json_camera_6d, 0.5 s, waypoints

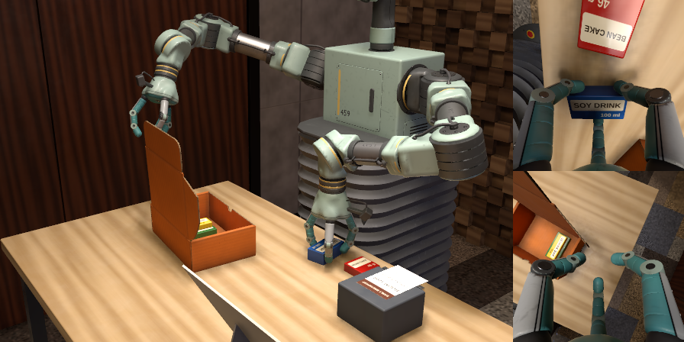R -273 -94 1536, -23 97 -12, -52 -2 85, 44, tips 0 -30 147, 26 15 146, -26 15 147. L 169 181 1367, 1 94 34, -19 34 -92, 55, tips 0 34 146, 29 -15 146, -35 -20 147. Base. Camera 657, -1 -94 -34
{"right": {"position": [-0.273, -0.094, 1.536], "rotation": [-0.821, -0.254, -0.511, -0.523, -0.021, 0.852], "gripper": 0.044, "thumb": [0.000, -0.030, 0.147], "index": [0.026, 0.015, 0.146], "middle": [-0.026, 0.015, 0.147]}, "left": {"position": [0.169, 0.181, 1.367], "rotation": [0.982, 0.055, -0.179, -0.187, 0.335, -0.923], "gripper": 0.055, "thumb": [0.000, 0.034, 0.146], "index": [0.029, -0.015, 0.146], "middle": [-0.035, -0.020, 0.147]}, "base": [0.000, 0.000, 0.000]}

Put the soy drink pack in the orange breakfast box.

{"right": {"position": [-0.273, -0.095, 1.536], "rotation": [-0.821, -0.254, -0.511, -0.523, -0.021, 0.852], "gripper": 0.044, "thumb": [0.000, -0.030, 0.147], "index": [0.026, 0.015, 0.146], "middle": [-0.026, 0.015, 0.147]}, "left": {"position": [0.168, 0.128, 1.348], "rotation": [0.982, 0.054, -0.179, -0.187, 0.335, -0.923], "gripper": 0.040, "thumb": [0.000, 0.028, 0.145], "index": [0.020, -0.015, 0.144], "middle": [-0.021, -0.011, 0.143]}, "base": [0.000, 0.000, 0.000]}
